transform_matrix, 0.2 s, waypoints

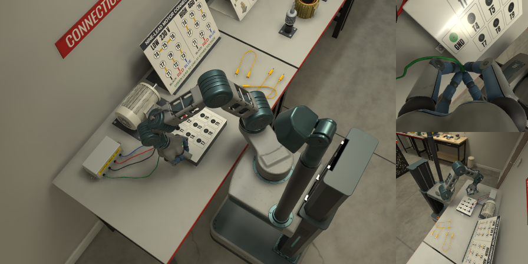R 383 149 94, -28 -29 -92, -95 -3 30, 8, tips 0 -17 156, 19 0 157, 0 10 152, -8 0 153. Base. Camera -76 613 1539, 29 -36 -89, -83 -55 -5
matrix: 0.112 -0.955 -0.276 0.383 -0.957 -0.028 -0.290 0.149 0.269 0.296 -0.916 0.094; gripper: 0.008; thumb: 0.000 -0.017 0.156; index: 0.019 0.000 0.157; middle: 0.000 0.010 0.152; ring: -0.008 0.000 0.153
base: 0.000 0.000 0.000

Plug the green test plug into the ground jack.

matrix: -0.031 -0.994 -0.105 0.392 -0.927 0.068 -0.368 0.146 0.373 0.086 -0.924 0.100; gripper: 0.000; thumb: 0.000 -0.001 0.146; index: -0.007 0.000 0.141; middle: 0.000 -0.007 0.141; ring: 0.009 0.000 0.141
